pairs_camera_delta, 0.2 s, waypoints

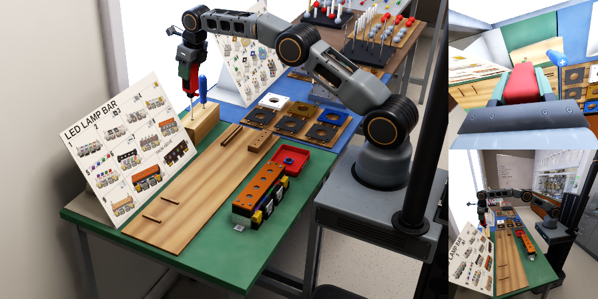R -113 -248 1753, -18 74 65, 53 -48 69, 42. Base. Camera 1029, 0 -83 -56

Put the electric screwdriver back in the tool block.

position x=+0 y=+33 z=+21 rotation rx=-0.3 ry=+0.3 rz=+0.4 grip=-10 | base forward=+0 left=+0 turn_left=+0.0
